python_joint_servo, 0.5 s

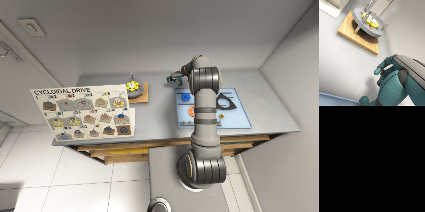R joints 3 49 -16 75 57 63 -104, 572 -4 77, -4 4 -100, 47 88 1, 31, tips 13 9 91, 13 70 91, 5 36 62. Torso joints 531. Base. Head -6 57. Camera 10 152 690, 55 -6 -83, -10 -99 0
arm.servo_j([0.047, 0.849, -0.276, 1.316, 1.000, 1.107, -1.811])
arm.gripper.move(0.031)
arm.move_thumb(0.013, 0.009, 0.091)
arm.move_index(0.013, 0.070, 0.091)
arm.move_middle(0.005, 0.036, 0.062)
torso.move(0.531)
base.move(0.000, 0.000, 0.000)
head.move(-0.103, 0.987)

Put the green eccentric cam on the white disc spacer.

arm.servo_j([0.295, 1.078, -0.277, 1.035, 0.941, 1.291, -2.026])
arm.move_index(0.013, 0.069, 0.091)
